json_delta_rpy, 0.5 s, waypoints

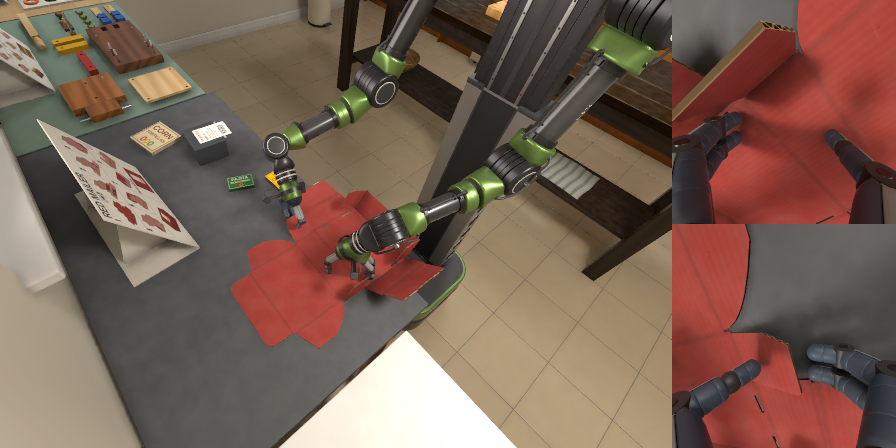R 578 -179 11, 5 25 -97, -21 -94 -25, 44, tips 0 -31 129, 12 30 131, -12 30 131. L 565 58 19, 0 1 -100, 70 -72 -1, 90, tips 0 54 146, 12 -53 147, -12 -53 147. Base. Camera 943 341 864, -44 -41 -80, -76 65 8

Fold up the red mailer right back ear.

{"right": {"position": {"x": 3.1, "y": 49.9, "z": 20.0}, "thumb": {"thumb_x": 0.0, "thumb_y": -0.4, "thumb_z": 0.0}, "index": {"index_x": 0.0, "index_y": 0.5, "index_z": 0.5}, "middle": {"middle_x": 0.0, "middle_y": -0.5, "middle_z": 0.1}}, "left": {"position": {"x": -4.3, "y": 2.3, "z": -10.3}, "rotation": {"roll": -0.3, "pitch": 0.0, "yaw": 0.0}, "grip": 0.69, "thumb": {"thumb_x": 0.0, "thumb_y": -1.4, "thumb_z": 0.4}, "index": {"index_x": 0.0, "index_y": -0.3, "index_z": 0.3}, "middle": {"middle_x": 0.0, "middle_y": 1.9, "middle_z": 1.1}}, "base": {"forward": 0.0, "left": 0.3, "turn_left": 0.0}}
